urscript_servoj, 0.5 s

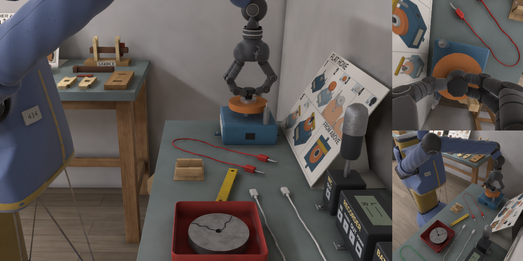R joints 131 -4 -117 81 -67 45 -21, 755 211 142, 0 1 -100, -97 -26 0, 30, tips 0 -29 159, 15 22 160, -15 25 161. Torso joints 466. Base. Camera 774 -1030 538, -14 91 -39, 99 15 0
servoj([2.2840, -0.0741, -2.0353, 1.4065, -1.1734, 0.7822, -0.3628])
rq_move(205)
set_thumb([0.000, -0.029, 0.159])
set_index([0.015, 0.022, 0.160])
set_middle([-0.015, 0.025, 0.161])
set_torso([0.466])
set_base([0.000, 0.000, 0.0000])

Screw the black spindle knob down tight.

servoj([2.1848, -0.0508, -1.8843, 1.3583, -1.3697, 0.6702, 0.5550])
rq_move(230)
set_thumb([0.000, -0.014, 0.151])
set_index([0.015, 0.010, 0.154])
set_middle([-0.015, 0.008, 0.153])
set_base([0.000, 0.000, 0.0001])
